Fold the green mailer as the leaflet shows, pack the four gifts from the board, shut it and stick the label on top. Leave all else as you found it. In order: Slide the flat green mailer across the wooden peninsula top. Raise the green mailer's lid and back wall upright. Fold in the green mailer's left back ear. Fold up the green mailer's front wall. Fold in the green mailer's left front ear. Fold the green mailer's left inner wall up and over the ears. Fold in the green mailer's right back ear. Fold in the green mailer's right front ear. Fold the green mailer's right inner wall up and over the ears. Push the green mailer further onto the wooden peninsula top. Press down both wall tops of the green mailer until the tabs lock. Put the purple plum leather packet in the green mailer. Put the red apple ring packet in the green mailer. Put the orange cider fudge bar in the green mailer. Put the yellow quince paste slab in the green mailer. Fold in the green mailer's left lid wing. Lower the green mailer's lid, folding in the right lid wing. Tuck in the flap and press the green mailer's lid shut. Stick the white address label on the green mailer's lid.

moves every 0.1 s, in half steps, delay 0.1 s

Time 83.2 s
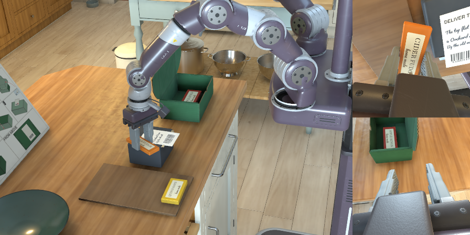C531 R502697745464556426407479530050e561633740 L461719580498600499576502565039e516618587

L551498623501554498500
L552498624502556499500
L551498623502554499500
L552500624502556499500
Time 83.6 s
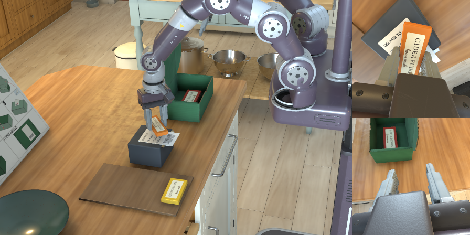C531 R502697745464556426407479530050e561633740 L471719605499600500595501532039e521613600

L551500623501554498500
L551498623502554499500
L551498623502552499500
L549502623502542499500
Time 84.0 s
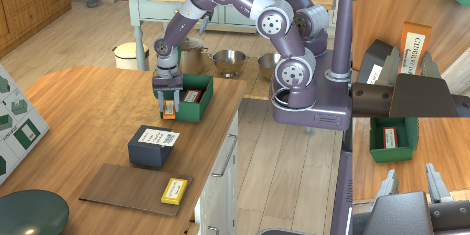C531 R502697745463556426407479530050e561633740 L481719631500600500600500494039e526611613

L545504624502526499500
L541506625502514499500
L539508626
L538510628
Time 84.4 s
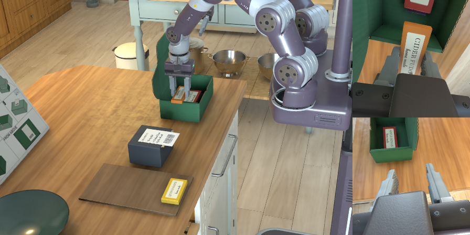C531 R502697745463556426407479530050e561633740 L490720656500600499596500473039e530614627

L536516621
L529544590
L520572559
L510578526
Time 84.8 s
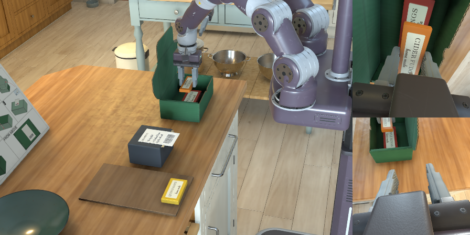C531 R502697745463556426407479530050e561633740 L496725680500600499596500473039e532622640

L504564507
L501538498
L501514498
hold
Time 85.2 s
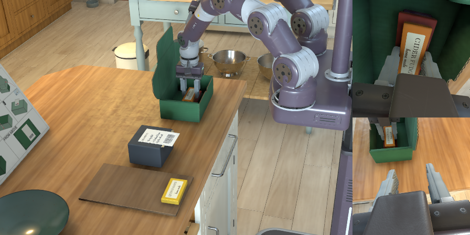C531 R502697745463556426407479530050e561633740 L497738683500600500596500472039e530631646

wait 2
L501498498
hold
L503498495
hold
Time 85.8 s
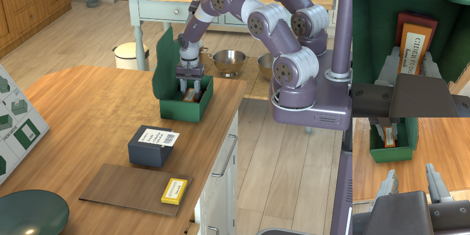C531 R502697745463556426407479530050e561633740 L497738683500600500596500472039e530631646

hold
hold
L501496498500500500490
L501498498500500500513
hold
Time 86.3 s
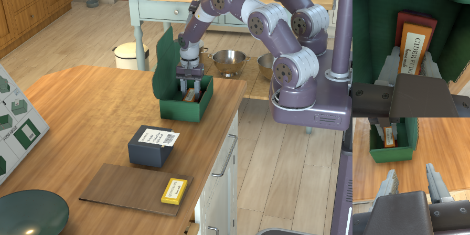C531 R502697745463556426407479530050e561633740 L498738683500600500596500473038e530631646

L501498498
hold
L501490498
L501446496
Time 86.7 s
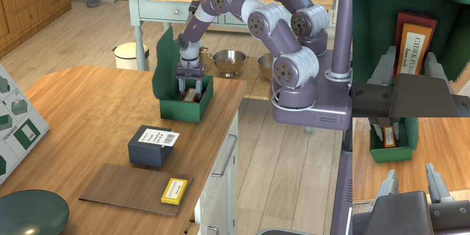C531 R502697745463556426407479530050e561633740 L497738683500600500596500472052e530631646

L499402488
L488402451
L478436411500500500505
L470470384
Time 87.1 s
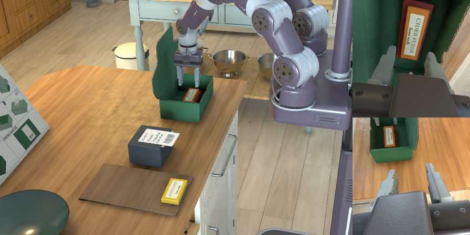C531 R502697745463556426407479530050e561633740 L496722677499600501596501473054e533621640

L466486370499500498505
L467494368
L470494365498500501505
L478496363
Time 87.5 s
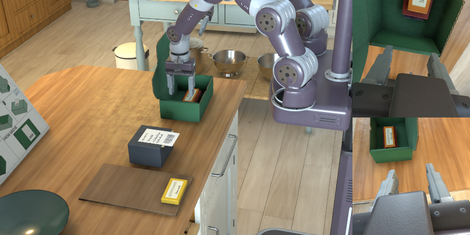C531 R502697745464556426407479530050e561633740 L489719652500600501596500473067e530613625

L486496362
L491498363
L493500364
L496500361
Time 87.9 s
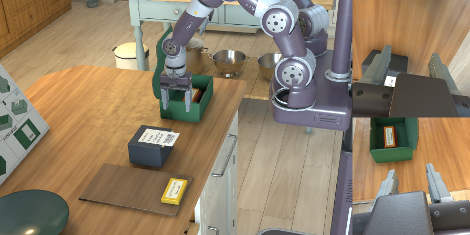C531 R502697745463556426407479530050e561633740 L486719625500600502596501473067e529609611

L496500361496498499500
L497500363
L497500363
L496500359
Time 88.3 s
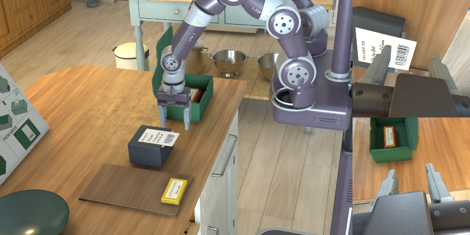C531 R502697745463556426407479530050e561633740 L484719598500600501596500473067e529608597

L495500364
L496504361
L497506363
L497510363
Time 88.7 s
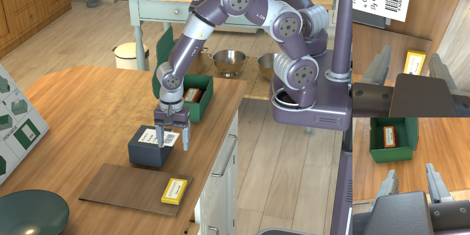C531 R502697745463556426407479530050e561633740 L483719570500600501596500473067e528609583

L498510373
L500508416
hold
L503500495
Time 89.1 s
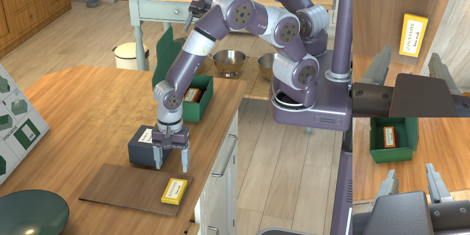C531 R502697744463556426407479530050e561633740 L482721549500600501596500473067e526614571

hold
L502498499
hold
L502520499
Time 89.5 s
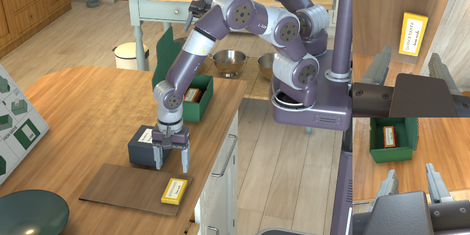C531 R502697745463556426407479530050e561633740 L482721550500600500596500473067e526614571

L503556503
L504580505498502501500
L503582503
L502568501
